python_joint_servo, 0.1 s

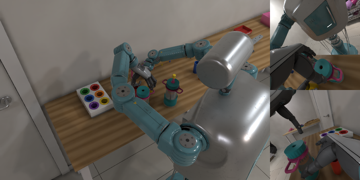R joints 86 29 -103 60 -14 60 150, 504 -51 987, -65 59 -47, 67 74 0, 70, tips 15 -11 123, 16 103 125, 6 44 76. L joints 99 2 -85 53 126 -101 -95, 456 -14 1067, -1 0 -100, 89 46 -1, 80, tips 15 1 125, 21 -94 125, 4 -95 125. Torso joints 324. Base. Camera -84 649 1917, 47 -52 -72, -75 -67 -1
right.servo_j([1.494, 0.509, -1.802, 1.055, -0.237, 1.049, 2.616])
right.gripper.move(0.070)
right.move_thumb(0.015, -0.011, 0.123)
right.move_index(0.016, 0.103, 0.125)
right.move_middle(0.006, 0.044, 0.076)
left.servo_j([1.722, 0.030, -1.491, 0.929, 2.205, -1.757, -1.664])
left.gripper.move(0.080)
left.move_thumb(0.015, 0.001, 0.125)
left.move_index(0.021, -0.094, 0.125)
left.move_middle(0.004, -0.095, 0.125)
torso.move(0.324)
base.move(0.000, 0.000, 0.000)

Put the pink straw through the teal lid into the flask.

right.gripper.move(0.069)
right.move_thumb(0.015, -0.010, 0.123)
right.move_index(0.016, 0.101, 0.125)
right.move_middle(0.006, 0.043, 0.075)
left.gripper.move(0.081)
left.move_thumb(0.016, 0.001, 0.125)
